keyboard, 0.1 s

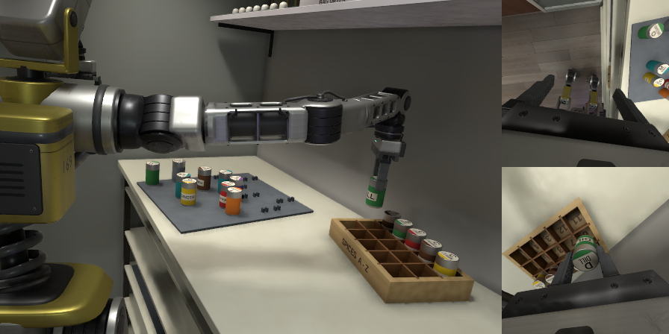R 353 277 937, 0 100 0, 14 0 99, 42. L -459 173 1034, 0 100 0, 99 0 14, 110. Base. Camera 444, 3 27 96, 100 -10 0

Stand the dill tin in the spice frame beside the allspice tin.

R> d1 s1 q1 x6
